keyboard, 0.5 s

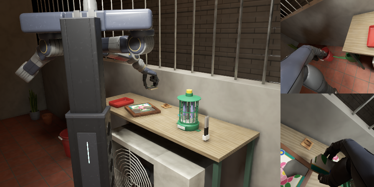R 58 377 1514, 7 100 2, 89 -7 44, 42, tips 15 17 124, 24 75 125, 6 74 125, -10 43 56, -22 42 51. L -445 238 1569, 0 100 0, -8 0 -100, 96, tips 15 12 123, 21 -106 124, 4 -106 125, -13 -107 122, -28 -104 102. Base. Camera 568, -1 27 96, 100 3 0

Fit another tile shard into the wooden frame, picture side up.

R> a85 f84 s1 e7 l1 x15
